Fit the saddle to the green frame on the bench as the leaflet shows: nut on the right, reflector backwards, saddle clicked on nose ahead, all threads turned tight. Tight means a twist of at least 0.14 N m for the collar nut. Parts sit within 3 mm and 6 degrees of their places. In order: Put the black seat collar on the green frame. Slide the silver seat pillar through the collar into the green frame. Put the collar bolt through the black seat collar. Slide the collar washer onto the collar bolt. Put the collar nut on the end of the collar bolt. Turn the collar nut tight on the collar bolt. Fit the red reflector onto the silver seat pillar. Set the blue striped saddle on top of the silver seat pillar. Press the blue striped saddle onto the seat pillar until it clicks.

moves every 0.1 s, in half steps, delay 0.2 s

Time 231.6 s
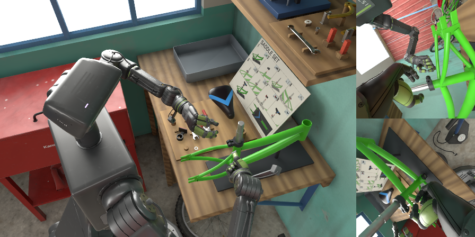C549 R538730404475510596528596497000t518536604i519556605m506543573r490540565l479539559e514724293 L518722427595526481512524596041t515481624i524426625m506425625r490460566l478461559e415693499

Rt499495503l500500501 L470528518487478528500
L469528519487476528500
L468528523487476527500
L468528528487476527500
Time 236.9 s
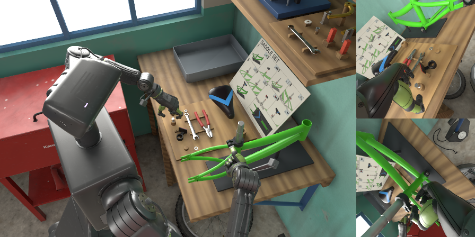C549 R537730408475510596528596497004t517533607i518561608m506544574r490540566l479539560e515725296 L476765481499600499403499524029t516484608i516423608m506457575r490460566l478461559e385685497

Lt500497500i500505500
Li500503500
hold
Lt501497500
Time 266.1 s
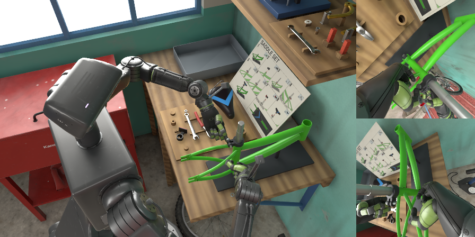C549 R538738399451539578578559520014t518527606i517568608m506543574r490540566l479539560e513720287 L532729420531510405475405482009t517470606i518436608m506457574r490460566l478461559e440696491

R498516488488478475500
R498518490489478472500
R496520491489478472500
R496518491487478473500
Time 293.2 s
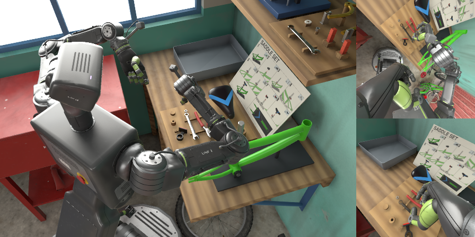C549 R499743483474595514581514556011t518528606i518566607m507543574r490540566l479539560e528704398 L458681454537510408475405479009t517470606i518436608m507456574r490460566l478461559e362678499

R473580564490484468500
R476578554493486471500
R481572544495488476500e432512546
R489558526497494486500e451510528
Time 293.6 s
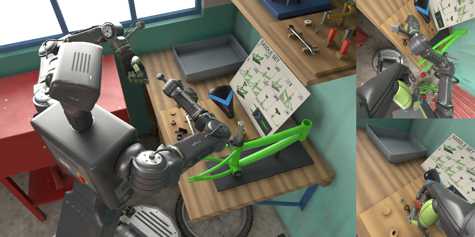C549 R495758495493600504576503565011t518528606i518566607m507543574r490540566l479539560e517707409 L458681454537510408475405479009t517470606i518436608m507456574r490460566l478461559e362678499

R497542510
R500524500
R499506498
hold
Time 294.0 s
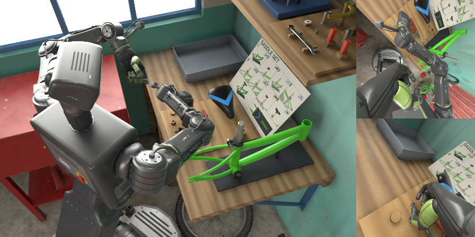C549 R492772501505600501572496569011t518528606i518566607m507543574r490540566l479539560e507709416 L458681454537510408475405479009t517470606i518436608m507456574r490460566l478461559e362678499

hold
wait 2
R501496497
R503496497 L502498495
hold
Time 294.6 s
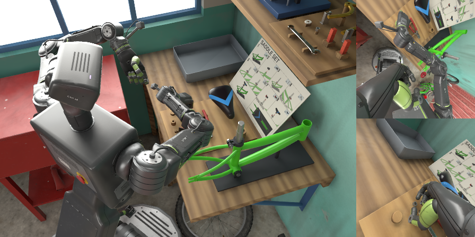C549 R492773502504600501572496569011t518528606i518566607m507543574r490540566l479539560e506710416 L458681454537510408475405479009t517470606i518436608m507456574r490460566l478461559e362678499

hold
hold
R509504496501512502500
R518512495499524503500
R518516495499526503500
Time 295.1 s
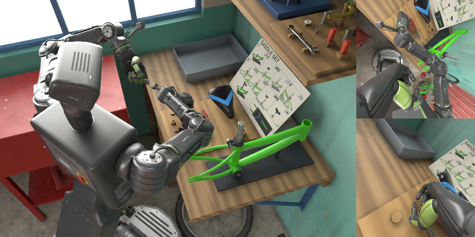C549 R493773501504600501573496568011t518528606i518566607m507543574r490540566l479539560e506710416 L458681454537510408475405479009t517470606i518436608m507456574r490460566l478461559e362678499

R514516497500520500500
R507518497500512500500
R503516497
R501508497
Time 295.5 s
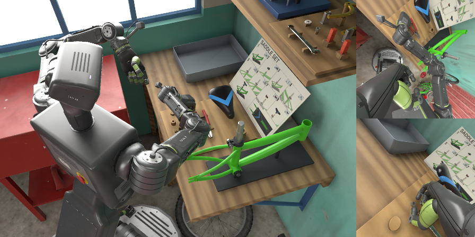C549 R496777501503600500584498555011t518528606i518566607m507543574r490540566l479539560e502712417 L458681454537510408475405479009t517470606i518436608m507456574r490460566l478461559e362678499

R501502497
hold
hold
hold
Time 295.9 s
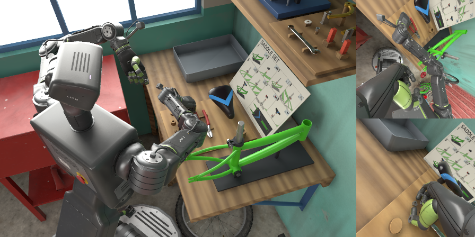C549 R496779501503600500584498554011t518528606i518566607m507543574r490540566l479539560e501713417 L458681454537510408475405479009t517470606i518436608m507456574r490460566l478461559e362678499

hold
R501500497
hold
Rt500505500i500496500
R499500496
Ri501496500
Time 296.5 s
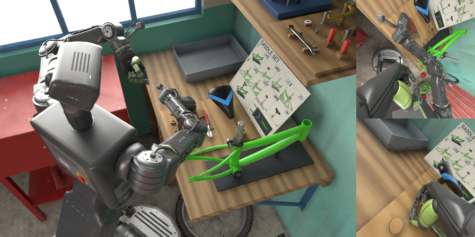C549 R496780501503600500584498554010t518529606i518565607m507543574r490540566l479539560e501713417 L458681454537510408475405479009t517470606i518436608m507456574r490460566l478461559e362678499

Ri501496500
Ri501496500
Rt500501500i500496500
Rt500502500i500496500
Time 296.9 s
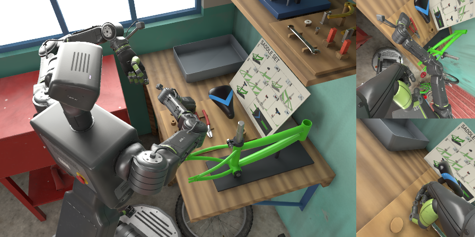C549 R496780501503600500584498554004t518533606i519561607m507543574r490540566l479539560e501713417 L458681454537510408475405479009t517470606i518436608m507456574r490460566l478461559e362678499

R501500497t500500499i500499500m500500499l500500499
Rt500502499i500498499m500500497r500500497l500500498
Rl500500497
Rt500504499i500497499m500500497r500500497
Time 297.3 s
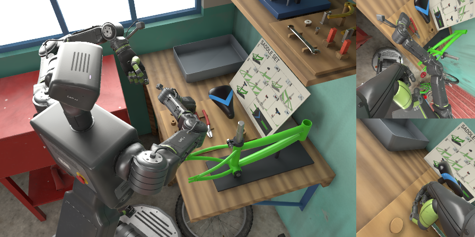C549 R496780501503600500584498554003t518533606i519558607m507543573r490540565l479539559e501713417 L458681454537510408475405479009t517470606i518436608m507456574r490460566l478461559e362678499

Rm500500497r500500497l501500497
Rm500500497r500500497
Rm500500497r500500497l501501498
Ri501496499m500500497r500501497l500500498
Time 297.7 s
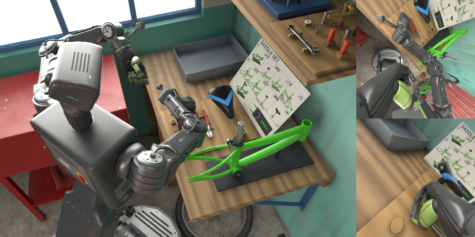C549 R496780501503600500584498554002t517534606i518558607m507543569r491540561l479539556e501713417 L458681454537510408475405479009t517470606i518436608m507456574r490460566l478461559e362678499

hold
Rm500500497l500501498
R501498497 L500498500t500501500i500499500
R501492497m500501498r499501499 L497506514500496500500
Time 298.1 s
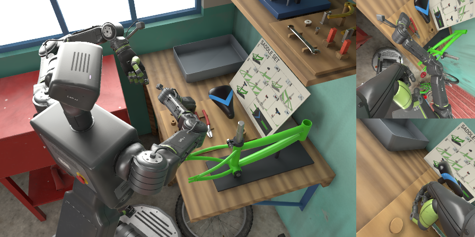C549 R496780501503600500584497554001t517534606i519558607m507543566r491541559l479540553e501713417 L458681454537510408475405479009t517470606i518436608m507456574r490460566l478461559e362678499

R501484497 L493516533500494500500
R499476498 L491526553500490500500
R499470496 L489534566500488500500
R496458495502502506500 L487536572500488500500
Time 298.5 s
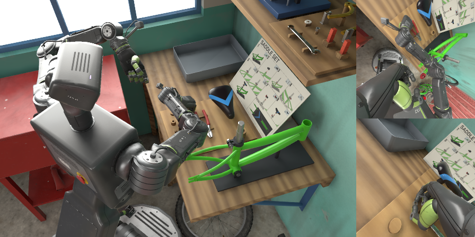C549 R496777501503600500584498554002t517534606i519558608m507544564r490541558l479541553e502712417 L457684461541510410476405478010t517471606i518435608m507456574r490460566l478461559e358680498

R493446494504504511500 L488538573500486500500
R486442492508508521500e530476495 L489536571500486500500
R477446492511512528500e532474494 L489532565500488500500
R477450490510514532500e530484488 L492524550500492500500
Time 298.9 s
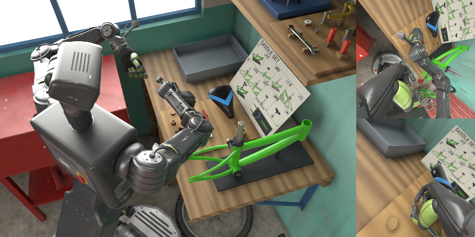C549 R494767501494600504586503551002t517534606i519558608m507544564r490541558l479541553e507709416 L455693478550510414478405477010t517471606i518435608m507456574r490460566l478461559e352682496

R478454487510514532500e526496484 L494518534501494502500
R477448485512514532500 L498506516
R476444483512512530500 L500500500502498499500
R478436481510512532500
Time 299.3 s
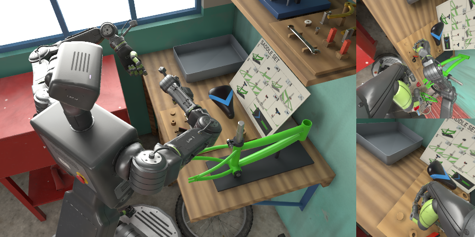C549 R489758499475596513588517544002t517534606i519558608m507544564r490541558l479541553e512707413 L453697487554510416480405476010t517471606i518435608m507456574r490460566l478461559e351683495

R479430478510512532500 L500496496
R479428474510512532500
R480430471510510532500e524500478
R482424466510510531500
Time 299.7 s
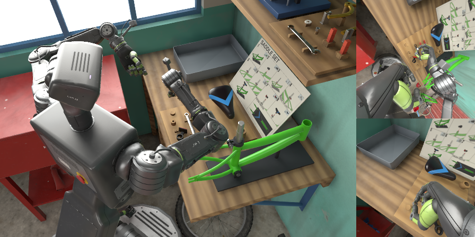C549 R482742495453584526585537537002t517534606i519558608m507544564r490541558l479541553e519708407 L453697487554510417479405475010t517471606i518435608m507456574r490460566l478461559e351683495

R483418462511508528500
R485420456510508531500
R487424451510508532500
R487424445509508529500
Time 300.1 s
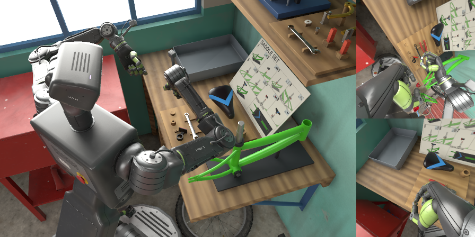C549 R478726490439571535579550535002t517534606i519558608m507544564r490541558l479541553e523708403 L453697487554510417479405475010t517471606i518435608m507456574r490460566l478461559e351683495

R487422439508506525500
R486426437506502521500e520492479
R487430439507502517500
R491446450505502513500
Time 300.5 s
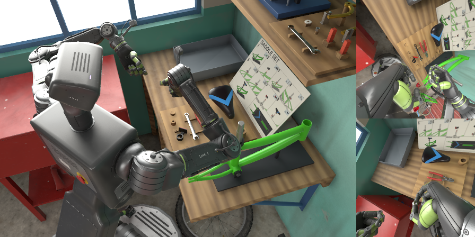C549 R474707476428553544568565534002t517534606i519558608m507544564r490541558l479541553e528709396 L453697487554510417479405475010t517471606i518435608m507456574r490460566l478461559e351684495

R494464464502500510500
R497480482
R498492494501500502500
R499498498
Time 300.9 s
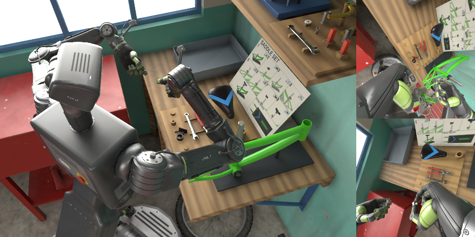C549 R473699469425547546564568535002t517534606i519558608m507544564r490541558l479541553e530708394 L453697487554510417479405475010t517471606i518435608m507456574r490460566l478461559e351684495

hold
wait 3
R501500497
hold
hold
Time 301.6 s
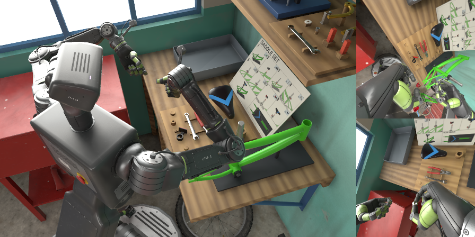C549 R473698469424546546564569535002t517534606i519558608m507544564r490541558l479541553e530708394 L453697487554510417479405475010t517471606i518435608m507456574r490460566l478461559e351684495

R500498496
hold
B500499497
B499496488
B497492475
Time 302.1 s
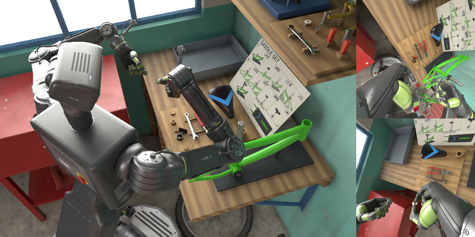C549 R473699469424546546564569535002t517534606i519558608m507544564r490541558l479541553e530708394 L453697487554510417479405475010t517471606i518435608m507456574r490460566l478461559e351684495

B496487461
Rt501503499r500501499 B495483450
B494480441
B493478434
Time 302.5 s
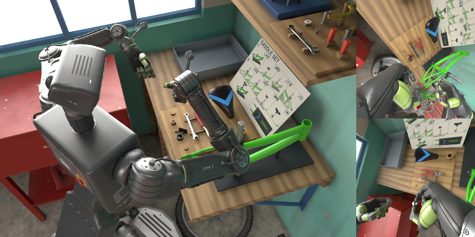C549 R485699458430546554567569528002t517534606i519558608m507544564r490542558l479541553e534708377 L468697478545510411477405478010t517471606i518435608m507456574r490460566l478461559e367684497

B492477429
B491476425
B491476425
B492476427
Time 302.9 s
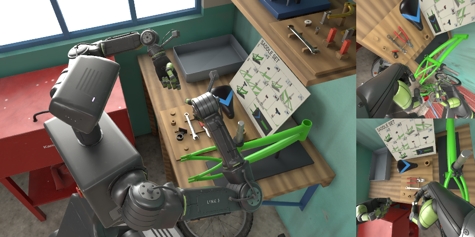C549 R506699433443546568572569513002t518534606i519558608m507544564r490542557l479541552e535708344 L493697456525510404473405483010t517471606i518435608m507456574r490460566l478461559e398684497

B493478432
B493480439
B494483448
B496486459
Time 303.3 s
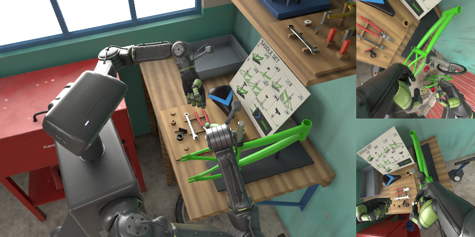C549 R520699405458546578573569498002t518534606i519558608m507544564r490542557l479541552e530708312 L513697430504510401470405489010t517471606i518435608m507456574r490460566l478461559e428684490

B497490471
B498495484
hold
hold
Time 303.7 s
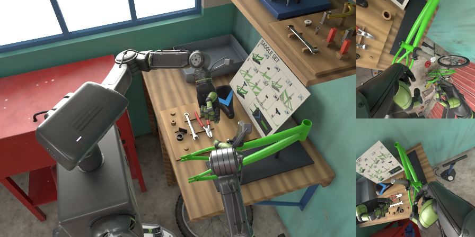C549 R524698391466546582572569491002t518534606i519558608m507544564r490542557l479541552e526708297 L519697416495510401469405492010t517471606i518435608m507456574r490460566l478461559e441684484

hold
hold
hold
hold
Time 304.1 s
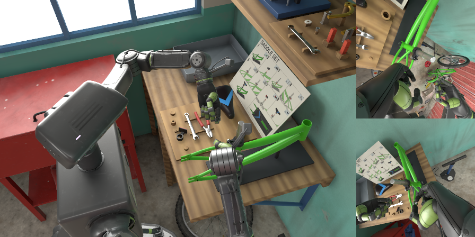C549 R524699392466546582572569491002t518534606i519558608m507544564r490542557l479541552e526708298 L519697418495510401469405492010t517471606i518435608m507456574r490460566l478461559e441684485

hold
hold
hold
R508520505508504505500 L505518502500494500500
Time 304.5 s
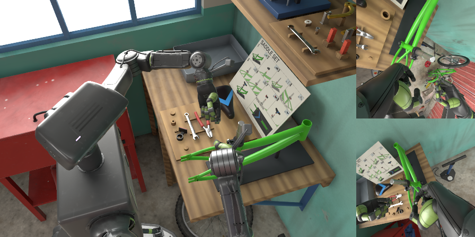C549 R524699392466546582572569491002t518534606i519558608m507544564r490542557l479541552e526708297 L519697417495510401469405492010t517471606i518435608m507456574r490460566l478461559e441684485

R520546512518506512500 L512540508500486500500
R530566516524508517500 L519562516500478500500
R534574521526512518500 L525576520501472502500
R535580523529512519500 L526584522501470502500
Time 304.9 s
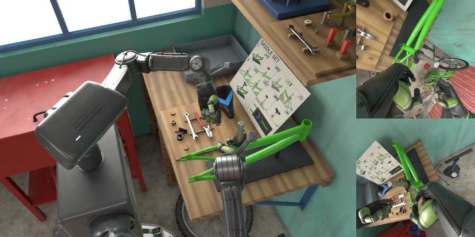C549 R527705394466537586568573495002t518534606i519558608m507544564r490542557l479541552e523714295 L521703419502510400469405490010t517471606i518435608m507456574r490460566l478461559e439685485

R533578524530512521500 L526584522500472500500
R530574527529512519500 L524576512500474500500
R523562532525510516500 L522558500500478500500
R509538535515506511500 L516532481500486500500
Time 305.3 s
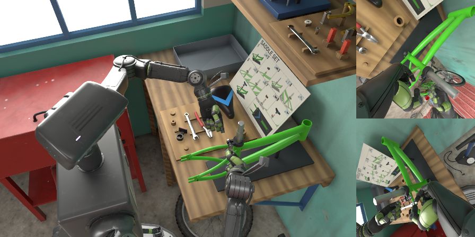C549 R535722400470514594556583506002t518534606i519558608m507544564r490542557l479541552e511730291 L528722424522510403473405484010t517471606i518435608m507456574r490460566l478461559e435689485

R497514536 L514512469
R493502522 L508500476
hold
hold
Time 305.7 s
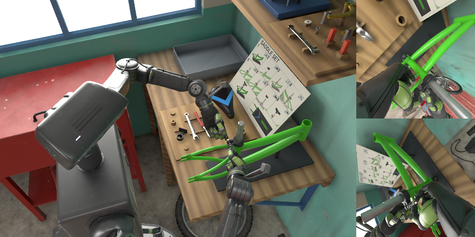C549 R536730408473503596551585512002t518534606i519558608m507544564r490542557l479541552e504737296 L532728420530509405474405482010t517471606i518435608m507456574r490460566l478461559e437693484

hold
R499496498
hold
hold
hold
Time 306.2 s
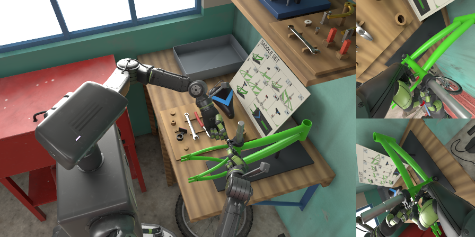C549 R536730408473503596551585511002t518534606i519558608m507544564r490542557l479541552e504737296 L532728420530509405474405482010t517471606i518435608m507456574r490460566l478461559e437693484

R497498503503510497500i501495497l500501499 L501498491504504499500t500498499i500502499
R497500508506516493500t501504499m500501499 L504498483505506496500t500495498i500504498m500500498r500499498l501499498
R495500504505512496500r500501499 L505498481503504497500t500498500i500501500m499500500r500499500l501500500
L502498484t500501501m500500501r500500501
L500498489t500502501e506494500
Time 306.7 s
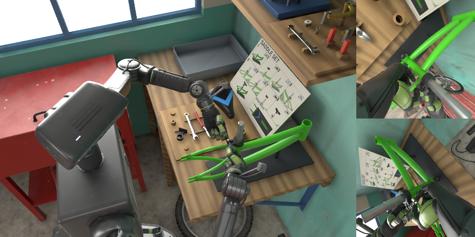C549 R536730409480502598554583510002t518534606i519558608m507545564r490542557l478542552e501739297 L533728418528511405472406481006t517468605i518438606m507456573r490459565l479461559e440693483

R499498498 Lm500500501
L499496498
Lt500495500i500504500
hold
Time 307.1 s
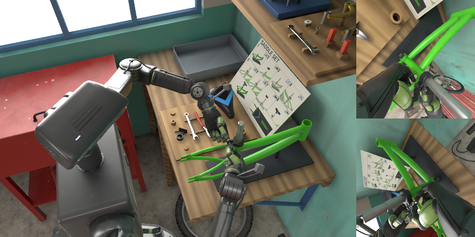C549 R536730409481501598554583509002t518534606i519558608m507545563r490543556l478542551e501739297 L533728417528511405472406481008t517469606i518437607m506456574r490460566l479461559e440693483

Li500505500
Li501505500
Lt500499500i501505500
Lt500502499i500501499
